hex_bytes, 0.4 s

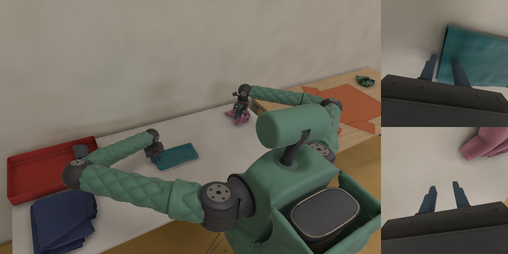R 424 1040 1379, 0 100 0, 72 0 69, 35. L -112 1168 1045, 12 99 6, 89 -13 44, 35. Base. Camera 1990, 6 65 76, 100 -9 0

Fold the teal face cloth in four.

7FD7FE7FC800800800AD88068158527F18047E6C10800800800
